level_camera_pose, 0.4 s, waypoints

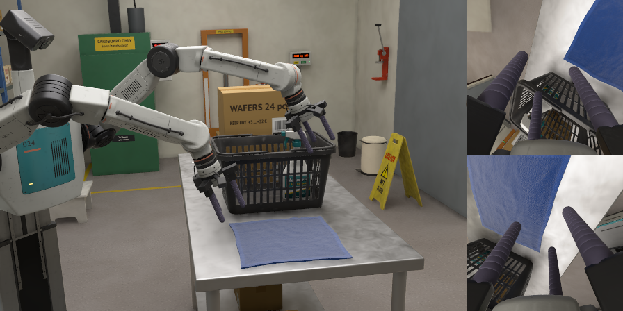R -35 539 1415, 35 94 5, -34 17 -92, 80. L 265 384 1606, 46 88 8, -66 40 -63, 80. Camera 668, -1 25 97, 100 3 0
R491635604535594505466517408080 L566596652546588508434540437080

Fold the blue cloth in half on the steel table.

R502645611535593505466518408080 L572631631548587507417549472080
